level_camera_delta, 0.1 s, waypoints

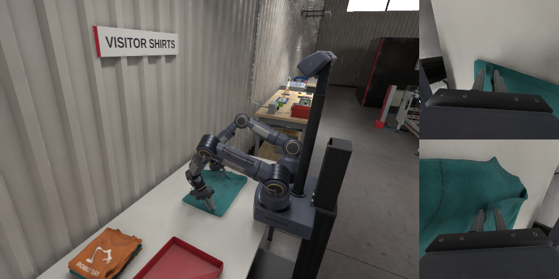R 141 854 1375, 56 83 -3, 83 -56 -6, 23. L 48 856 1030, 51 81 -28, -71 58 39, 20. Base. Camera 889, 2 39 92, 100 -4 0

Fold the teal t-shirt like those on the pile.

R498500499501500515500 L498499502508500514502 B500500500
